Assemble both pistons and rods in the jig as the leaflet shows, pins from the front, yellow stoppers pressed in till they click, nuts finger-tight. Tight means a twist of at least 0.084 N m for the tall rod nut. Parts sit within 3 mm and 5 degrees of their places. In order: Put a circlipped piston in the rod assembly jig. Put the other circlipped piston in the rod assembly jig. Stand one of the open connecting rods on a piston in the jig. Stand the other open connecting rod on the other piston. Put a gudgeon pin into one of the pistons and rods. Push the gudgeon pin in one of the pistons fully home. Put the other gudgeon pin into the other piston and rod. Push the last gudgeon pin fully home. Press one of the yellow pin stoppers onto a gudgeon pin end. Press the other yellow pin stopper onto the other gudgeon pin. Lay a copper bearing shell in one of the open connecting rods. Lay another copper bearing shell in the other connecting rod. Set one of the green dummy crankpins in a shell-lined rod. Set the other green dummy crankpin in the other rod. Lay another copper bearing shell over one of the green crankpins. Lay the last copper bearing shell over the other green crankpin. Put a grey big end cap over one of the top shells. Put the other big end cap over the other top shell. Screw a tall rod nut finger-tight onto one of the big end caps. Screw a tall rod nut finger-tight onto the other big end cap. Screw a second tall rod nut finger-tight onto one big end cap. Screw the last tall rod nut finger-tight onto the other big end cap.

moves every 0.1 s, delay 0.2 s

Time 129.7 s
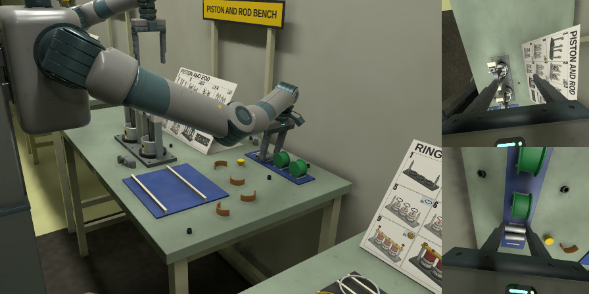C522 R543646581487597520416500446057e503585496 L427572645500600500584500555100e348530666

R442470486
R428478483500500501500e492529471
R419486481e495525467
R415491480e500515466
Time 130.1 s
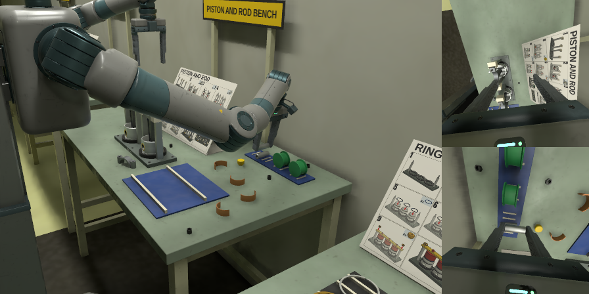C522 R531635578488597521415501447057e503591488 L427572645500600500584500555100e348530666

R413493480e506504467
R411494479e505501472
R411495479e505499479
R410495479e502501487
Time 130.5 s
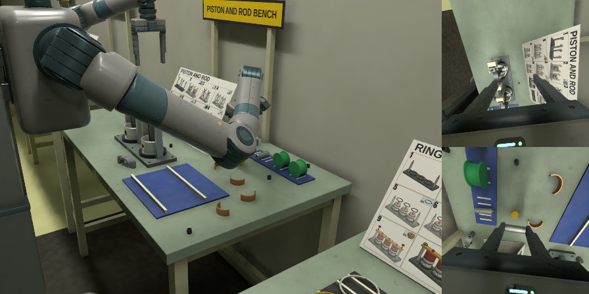C522 R510632573489597521415502447057e503595480 L427572645500600500584500555100e348530666

R411495480e502499494
R411495479e501499501
R412495480e502495508
R412495479e500496515
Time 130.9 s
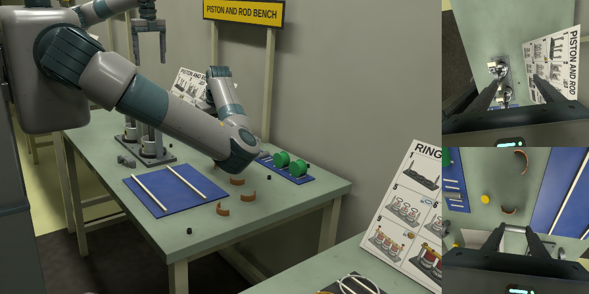C522 R484631567488597521415501447057e504595474 L427572645500600500584500555100e348530666

R412494480500500501500e499494523
R412494481e496494532
R411494483e495489543
R411495488e490488555
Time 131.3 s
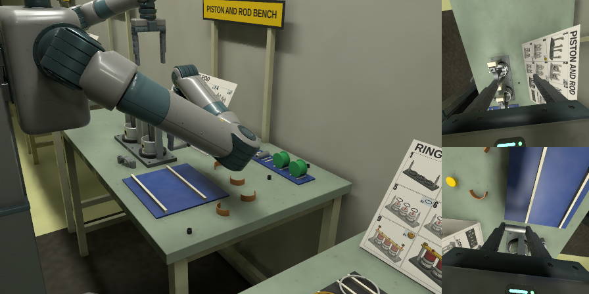C522 R457629561488597521415501447057e504594478 L427572645500600500584500555100e349530666

R411497495499500502500e483487567
R413498506e473488576
R416500518e465485582
R423502534e457489579
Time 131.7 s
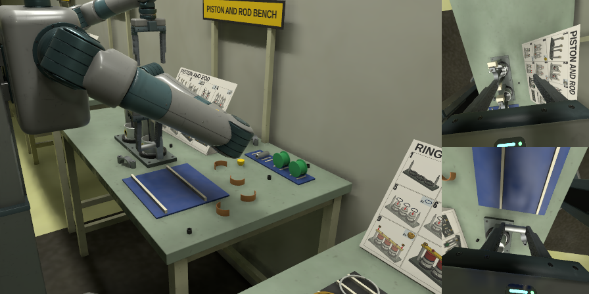C522 R428628557488597521415501447057e499590499 L427572645500600500584500555100e349530666

R431505546e451493572
R441507555
R450510559
R460515556
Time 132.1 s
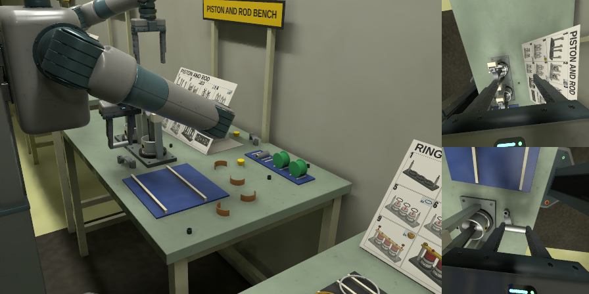C522 R404629567487597520415500447057e484587522 L427572645500600500584500555100e349530666

R469521550
R480527538
R488530527e479518503
R496528516e486520495
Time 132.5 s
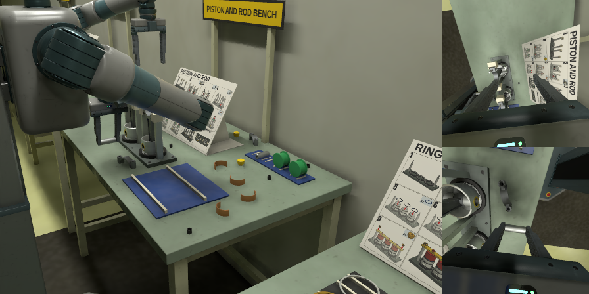C522 R393633582487597519415499447057e474588531 L427572645500600500584500555100e349530666

R500524508
R502516503501501500500
hold
hold
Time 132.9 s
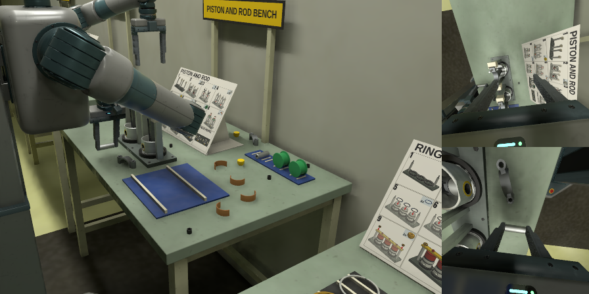C522 R390643589487597520415499447057e469593531 L427572645500600500584500555100e349530666

hold
hold
R500499499
hold
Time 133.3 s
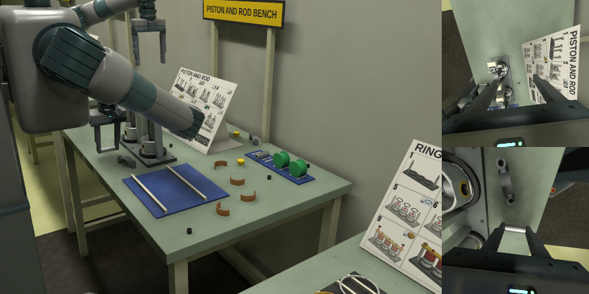C522 R390644590487597521415500448057e469594530 L427572645500600500584500555100e349530666

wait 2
R499500499
R499501499
R499503499
R500504499
R500505499
R500505499
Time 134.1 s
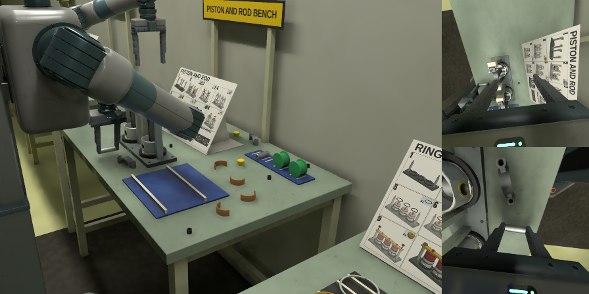C522 R390645590487597521415500448057e468594530 L427572645500600500584500555100e349530666

R499505498
R499505498
R499505498
R500505499
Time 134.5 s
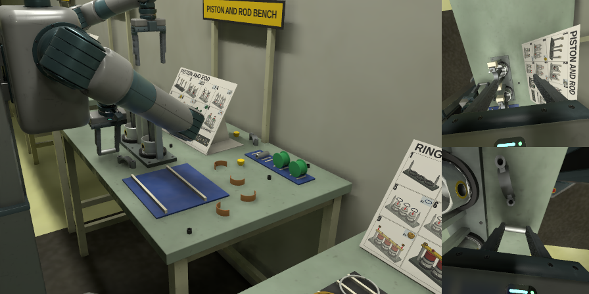C522 R390647590487597521415500448057e468595529 L427572645500600500584500555100e349530666

R500505499
R500506499
hold
hold
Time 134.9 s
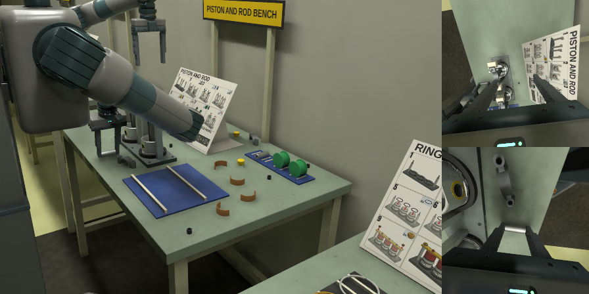C522 R390649590487597521415500448057e468596529 L427572645500600500584500555100e349530666

hold
R500500499
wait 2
R500500499500500500514
R500500499500500500510
hold
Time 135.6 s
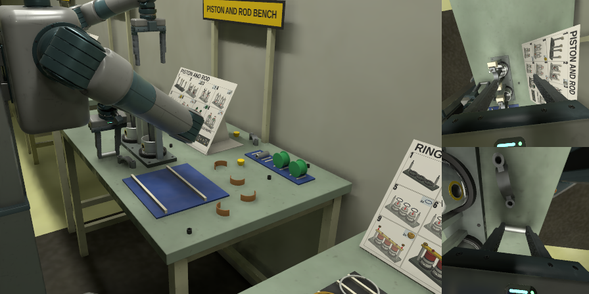C522 R390650590487597521415500448057e468597528 L427572645500600500584500555100e349530666

hold
R499495498
R500489498
R500480497
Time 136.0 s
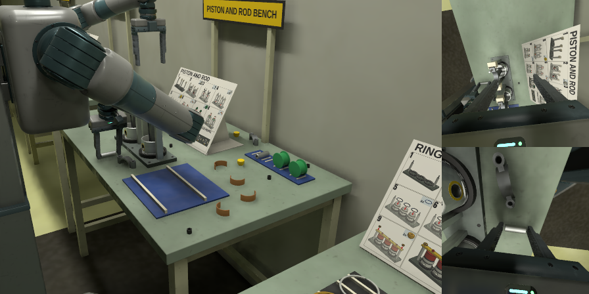C522 R390650590487597521415500448067e468597528 L427572645500600500584500555100e349530666

R501472497
R500467497
R500467497
R500470497
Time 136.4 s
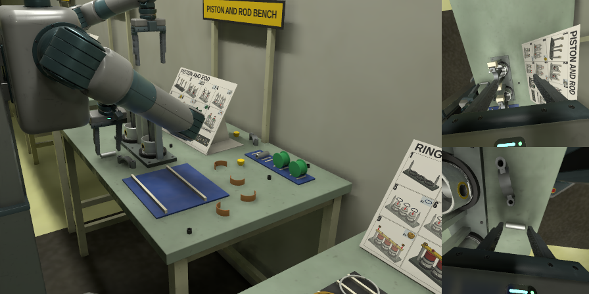C522 R390644589487597521415500448067e469595529 L427572645500600500584500555100e349530666

R500475497
R500482498
hold
R500495498
